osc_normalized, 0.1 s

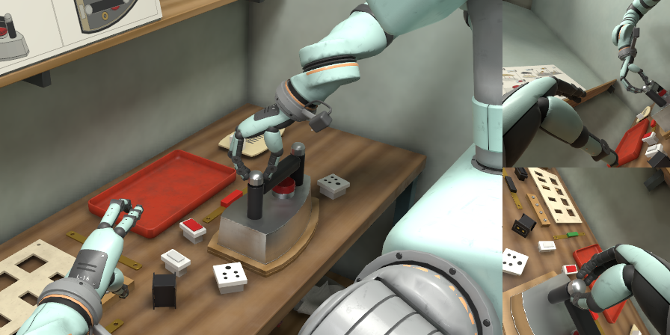R 457 -143 144, 0 0 -100, 91 41 -1, 19, tips 11 23 104, 20 54 105, 5 55 106. L 448 138 165, 34 -78 -53, -22 48 -85, 81, tips 13 10 103, 18 -89 104, 3 -90 105. Base. Camera -43 596 650, 49 -72 -49, -82 -58 3

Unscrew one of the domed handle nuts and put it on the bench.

[0.000, 0.000, 0.000, 0.001, -0.008, -0.330, 0.45, -0.004, -0.012, 0.001, 0.000, 0.006, 0.000, 0.000, 0.000, 0.000, 0.000, 0.000, 0.000, 0.000, 0.000, 0.000, -1.00, 0.000, 0.000, 0.000, 0.000, 0.000, 0.000, 0.000, 0.000, 0.000, 0.000, 0.000, 0.000]
